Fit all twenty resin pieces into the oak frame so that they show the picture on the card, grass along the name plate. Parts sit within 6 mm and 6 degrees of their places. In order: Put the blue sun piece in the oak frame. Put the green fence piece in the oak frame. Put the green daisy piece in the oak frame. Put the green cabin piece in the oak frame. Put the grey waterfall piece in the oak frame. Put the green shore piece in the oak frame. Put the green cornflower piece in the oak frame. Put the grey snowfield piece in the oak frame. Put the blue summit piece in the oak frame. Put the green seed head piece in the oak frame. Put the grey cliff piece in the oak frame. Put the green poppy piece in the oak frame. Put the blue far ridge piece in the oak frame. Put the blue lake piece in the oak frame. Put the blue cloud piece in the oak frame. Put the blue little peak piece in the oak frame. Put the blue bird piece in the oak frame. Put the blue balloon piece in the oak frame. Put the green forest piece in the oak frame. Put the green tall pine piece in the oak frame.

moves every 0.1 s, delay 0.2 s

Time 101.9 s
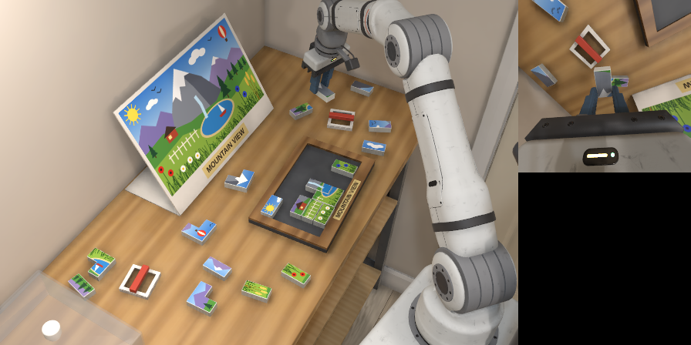C547 R528765563491599511424501434027e560663476

R488500445499491500500
R487499446499491500500
R487500446500491500500
R488500445500492500500
R488500445499491500500
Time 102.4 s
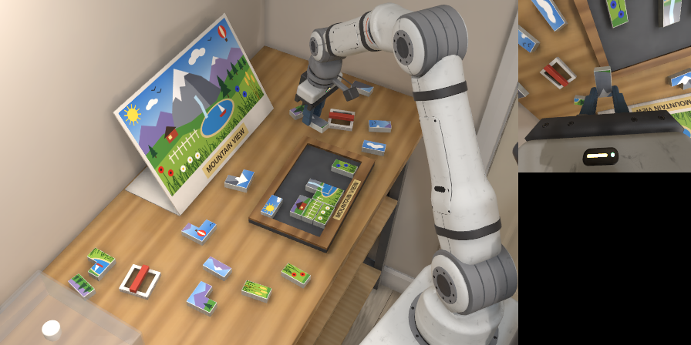C547 R522764538489599509435500424027e559652462

R488500446499491500500
R488502449499491500500
R490506455500492500500
R492512463500494500500
R494517473499495500500
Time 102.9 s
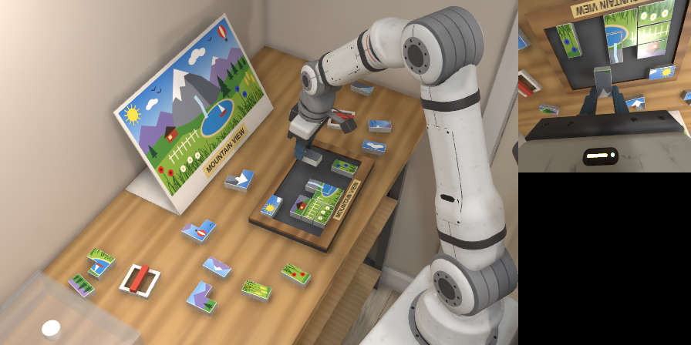C547 R515765507488599507449500414027e559643444

R496518482
R498514492
R499508497
R500504500500499500500
R500502500
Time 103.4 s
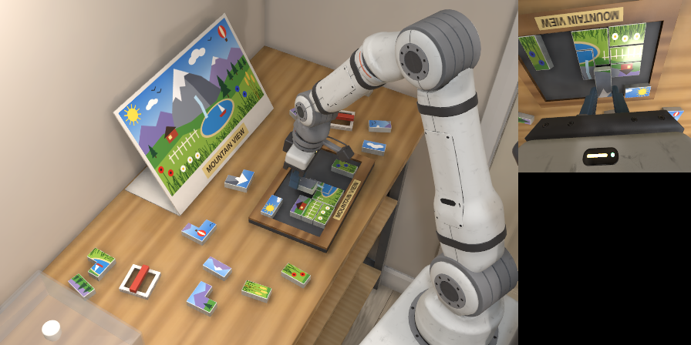C547 R513772497488599506454500411027e557643444

hold
R500500500
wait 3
R499500501500501500500
R498501502
R499504501
